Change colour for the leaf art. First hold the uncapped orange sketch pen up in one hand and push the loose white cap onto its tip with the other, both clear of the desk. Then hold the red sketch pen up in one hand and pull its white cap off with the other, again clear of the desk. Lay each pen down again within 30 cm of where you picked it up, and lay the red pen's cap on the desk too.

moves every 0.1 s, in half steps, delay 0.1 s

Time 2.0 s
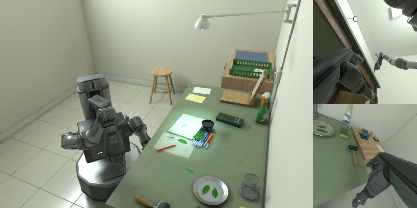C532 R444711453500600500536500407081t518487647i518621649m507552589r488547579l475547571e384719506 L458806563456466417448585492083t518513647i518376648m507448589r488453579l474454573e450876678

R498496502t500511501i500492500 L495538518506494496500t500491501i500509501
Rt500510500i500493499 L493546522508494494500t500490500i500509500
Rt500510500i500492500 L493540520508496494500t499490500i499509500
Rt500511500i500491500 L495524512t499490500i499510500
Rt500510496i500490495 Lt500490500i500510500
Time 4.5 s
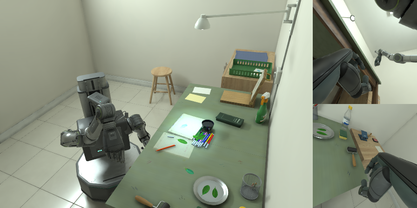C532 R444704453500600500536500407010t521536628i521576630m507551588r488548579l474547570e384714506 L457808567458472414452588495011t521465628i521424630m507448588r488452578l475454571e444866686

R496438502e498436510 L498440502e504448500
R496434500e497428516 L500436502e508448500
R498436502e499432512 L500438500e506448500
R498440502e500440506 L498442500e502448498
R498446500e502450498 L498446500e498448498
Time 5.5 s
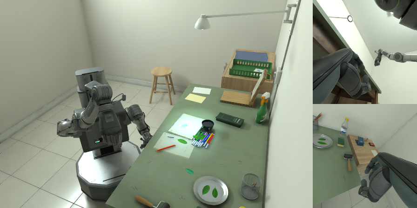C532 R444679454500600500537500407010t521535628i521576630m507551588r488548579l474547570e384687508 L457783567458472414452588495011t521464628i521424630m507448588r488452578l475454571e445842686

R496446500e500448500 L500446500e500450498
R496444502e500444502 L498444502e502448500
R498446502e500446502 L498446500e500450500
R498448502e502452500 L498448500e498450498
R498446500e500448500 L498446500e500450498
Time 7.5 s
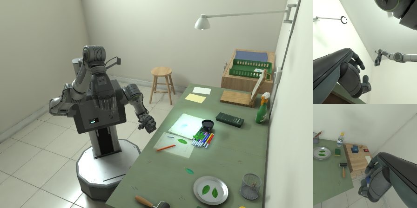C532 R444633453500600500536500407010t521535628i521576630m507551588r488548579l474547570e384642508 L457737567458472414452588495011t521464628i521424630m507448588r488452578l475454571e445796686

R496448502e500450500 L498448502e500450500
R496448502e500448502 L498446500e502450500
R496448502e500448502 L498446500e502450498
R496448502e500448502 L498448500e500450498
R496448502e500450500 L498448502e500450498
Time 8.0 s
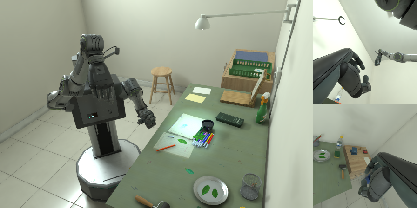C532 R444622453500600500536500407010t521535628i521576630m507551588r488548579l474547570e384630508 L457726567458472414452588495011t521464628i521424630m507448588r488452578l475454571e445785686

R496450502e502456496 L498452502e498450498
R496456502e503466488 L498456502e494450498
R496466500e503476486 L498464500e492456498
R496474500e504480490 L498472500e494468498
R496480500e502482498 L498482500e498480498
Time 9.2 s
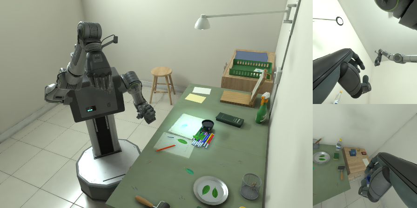C532 R444611453500600500536500407010t521535628i521576630m507551588r488548579l474547570e384619506 L457715567458472414452588495011t521464628i521424630m507448588r488452578l475454571e444771686

R496472502e500474500 L498472502e500474498
R496462502e500464500 L498462502e500464498
R496452502e500454502 L498452500e500456498
R496444502e500442506 L496444500e504450498
R496436502e499428516 L496434500e508450498
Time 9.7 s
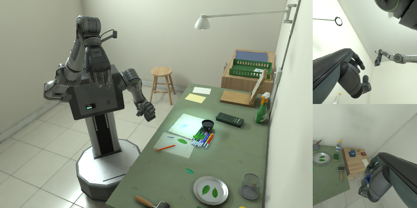C532 R444604453500600500536500407010t521535628i521576630m507551588r488548579l474547570e384613506 L458709567458472414452588495011t521464628i521424630m507448588r488452578l475454571e444765686

R496436502e497428516 L498436502e508448500
R496438504e499432514 L498438502e508448500
R496446502e500448502 L498448502e502450498
R496450500e502452498 L498448500e500452498
R496448500e500450500 L498448500e500452498
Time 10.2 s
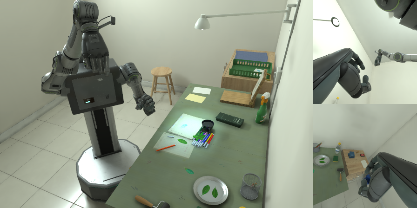C532 R444591454500600500537500407010t521535628i521576630m507551588r488548579l474547570e384598508 L457695567458472414452588495011t521464628i521424630m507448588r488452578l475454571e445753687

R496446502e500446504 L498446500e502450498
R496446504e500448502 L498448502e500450498
R496446504e500448502 L496446502e500450498
R496450502e502450500 L496448502e500450498
R496450500e502452498 L498448500e500452498
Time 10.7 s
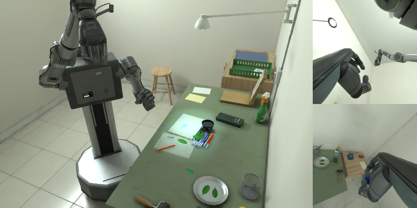C532 R444580454500600500537500407010t521535628i521576630m507551588r488548579l474547570e384587508 L457684567458472414452588495011t521464628i521424630m507448588r488452578l475454571e445742686

R496448500e500450500 L498448502e500450498
R496446502e500446502 L498446502e502450498
R496448502e500448502 L496448502e500450498
R496446502e500448502 L496446502e502452498
R496446502e500448502 L498446500e502450498
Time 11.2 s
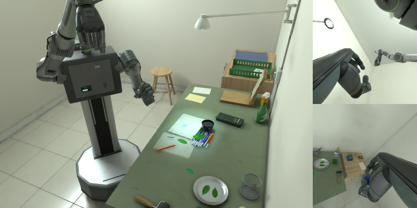C532 R444568453500600500537500407010t521535628i521576630m507551588r488548579l474547570e384576508 L457673567458472414452588495011t521464628i521424630m507448588r488452578l475454571e445730687

R494446502e500448500 L498446500e502450498
R494446502e500446502 L498446500e504450498
R496448502e500448502 L496448502e502450498
R496448502e500448502 L496446502e502450498
R496448502e502450500 L496448502e500450498
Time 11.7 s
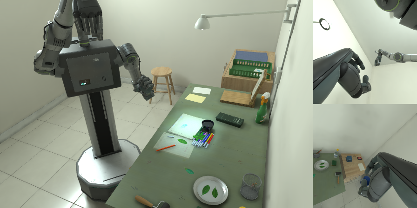C532 R444557453500600500536500407010t521535628i521576630m507551588r488548579l474547570e384564508 L458661567458472414452588495011t521464628i521424630m507448588r488452578l475454571e445719686

R496446502e500448500 L498446502e502450498
R496446502e500446502 L498446500e502450498
R494448502e502452498 L498448500e500450498
R494456502e503464488 L496456500e494450496
R494466502e503476484 L496466502e492458498
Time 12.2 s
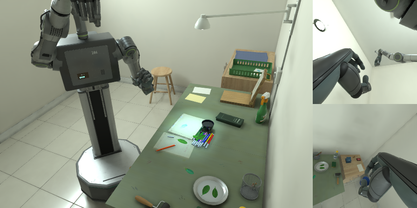C532 R444545453500600500537500407010t521535628i521576630m507551588r488548579l474547570e384553508 L458650567458472414452588495011t521464628i521424630m507448588r488452578l475454571e445707686

R496478502e504484490 L496476500e496470498
R496486502 L498486500
hold
hold
hold
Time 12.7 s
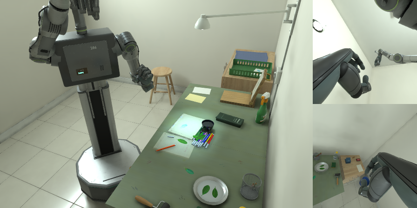C532 R444541453500600500536500407010t521535628i521576630m507551588r488548579l474547570e384549505 L458645566458472414452588495011t521464628i521424630m507448588r488452578l475454571e444701686

hold
hold
hold
L500500498500498500500
L506504494502496500500
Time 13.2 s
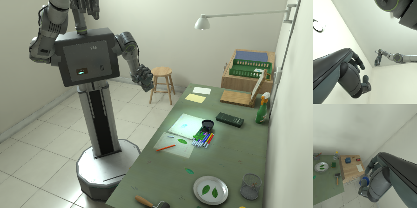C532 R444541453500600500536500407010t521535628i521576630m507551588r488548579l474547570e384549506 L458645567458472414452588495011t521464628i521424630m507448588r488452578l475454571e444701686

L511508487506494502500
L517512479508492502500
L525518473512490501500
L532524464514488501500
L538532460518486501500
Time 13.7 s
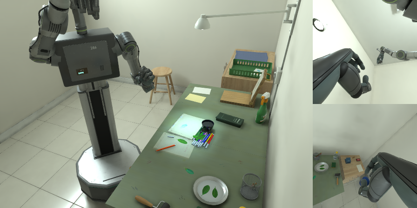C532 R444540453500600500536500407010t521535628i521576630m507551588r488548579l474547570e384549506 L461647563462475411451587497011t521464628i521424630m507448588r488452578l475454571e446702685

L544538454520482501500
L548544450524482501500
L551552443528480501500
L555560439532480498500
L557568439536480496500
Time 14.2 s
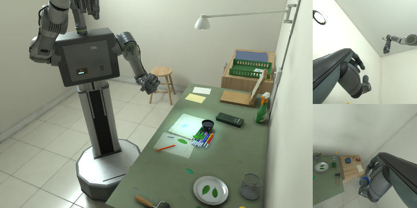C532 R444540453500600500537500407010t521535628i521576630m507551588r488548579l474547570e384549506 L472657552473490404451587505011t521464628i521424630m507448588r488452578l475454571e453703682

L557576437538480496500
L557582439542482494500
L557588439546484492500
L555594443550486490500
L551600447552488489500
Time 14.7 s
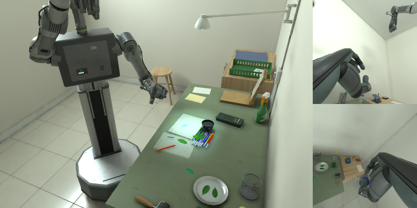C532 R444540453500600500536500407010t521535628i521576630m507551588r488548579l474547570e384549506 L486676537486519403452584524011t521464628i521424630m507448588r488452578l475454571e463705675

L546604452553492487500
L542606458553496487500
L540604466555500485500
L537600474555502483500
L533596482555506483500
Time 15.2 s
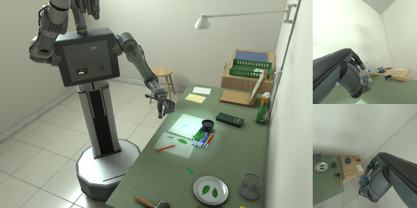C532 R444540453500600500536500407010t521535628i521576630m507551588r488548579l474547570e384549506 L498701527494556418457573553011t521464628i521424630m507448588r488452578l475454571e473706667

L530590491555512483500
L526584499555516485500
L522576505553518485500
L519568511549520486500
L517560515547524486500
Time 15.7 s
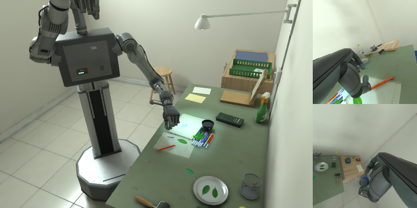C532 R444540453500600500536500407010t521535628i521576630m507551588r488548579l474547570e384549505 L505723526497585448471549582011t521464628i521424630m507448588r488452578l475454571e484705658

L515552521545526488500
L513542523544528490500
L511536525540528492500
L509528526536528492500
L509520528534526494500
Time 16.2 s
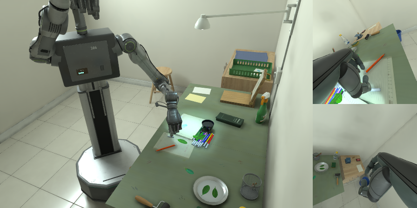C532 R444540453500600500536500407010t521535628i521576630m507551588r488548579l474547570e384549505 L509736532499598480493520598011t521464628i521424630m507448588r488452578l475454571e494703650

L507514528530524495500
L507510526526524497500
L505506524524522497500
L505502522520520499500
L505500518516516499500
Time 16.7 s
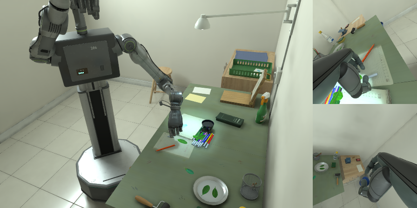C532 R444540453500600500536500407010t521535628i521576630m507551588r488548579l474547570e384549505 L511740539502600502512498599011t521464628i521424630m507448588r488452578l475454571e500700645

L503500516512514499500
L503498512510510500500
L500498508508508500500
hold
R494500502 L498498502
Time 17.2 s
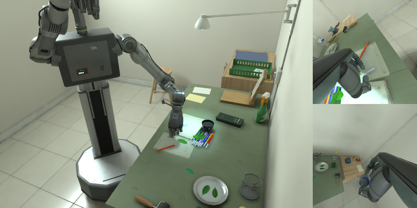C532 R444540453500600500536500407010t521535628i521576630m507551588r488548579l474547570e384549505 L512741542503599511522489597011t521464628i521424630m507448588r488452578l475454571e504699642

hold
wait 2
L498498500
L498502496
L498504492
L498506490500498500500
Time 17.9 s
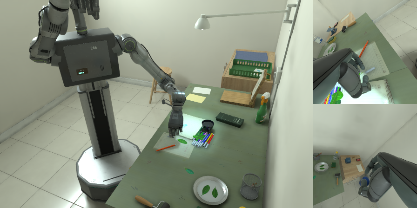C532 R444540453500600500536500407010t521535628i521576630m507551588r488548579l474547570e384549505 L512741542503599512523488597011t521464628i521424630m507448588r488452578l475454571e504699641

L498506490
L496506490
L496506490
L496508494
L498510498
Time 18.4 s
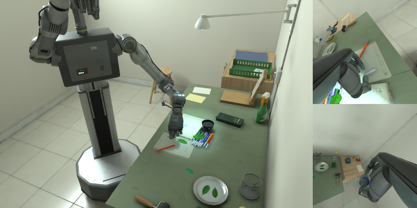C532 R444540453500600500536500407010t521535628i521576630m507551588r488548579l474547570e384549505 L512743540502599512522488597011t521464628i521424630m507448588r488452578l475454571e502700638

L498512500
L498510502
L498508502
L498506500
L498506500
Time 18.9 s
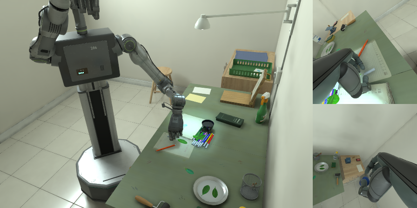C532 R444540453500600500536500407010t521535628i521576630m507551588r488548579l474547570e384549505 L512746539503599512522488597011t521464628i521424630m507448588r488452578l475454571e500702638

L498506500
L498504502
L498504502
L498504502
L498504500
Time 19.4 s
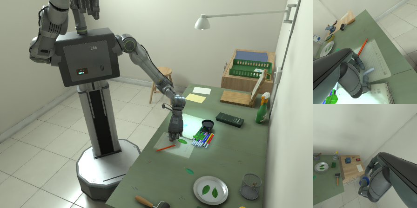C532 R444540453500600500536500407010t521535628i521576630m507551588r488548579l474547570e384549505 L512747539503599512522488597011t521464628i521424630m507448588r488452578l475454571e499702638

L498504500
L498498502i500500501
L498496502
hold
hold
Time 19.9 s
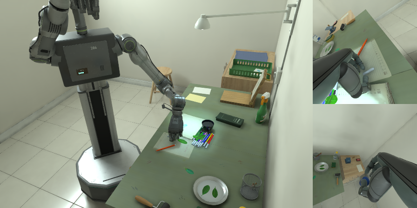C532 R444541453500600500536500407010t521535628i521576630m507551588r488548579l474547570e384549505 L512748539502599512522488597010t521464628i521424630m507448588r488452578l475454571e499702638

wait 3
Lt500499500i500502500
Lt500496500i500505500
hold
Lt500497500i501505500
Lt500498500i501505500
